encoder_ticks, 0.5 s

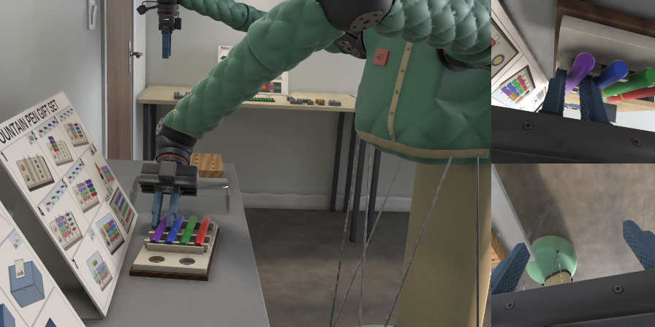R joints 128 93 -113 116 -86 103 -137, 551 -633 305, 0 0 -100, -34 -94 0, 110. L joints 100 22 -128 101 64 -91 -33, 796 160 38, 33 63 -70, -89 46 0, 17. Torso joints 641. Camera 1089 1123 422, -42 -87 -25, -91 42 5
3499,3111,758,3363,1068,3222,489,110,3185,2299,592,3200,2781,1012,1671,17,641

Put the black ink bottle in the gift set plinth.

3499,3111,758,3365,1068,3222,490,110,3203,2388,676,3219,2888,1092,1573,17,642
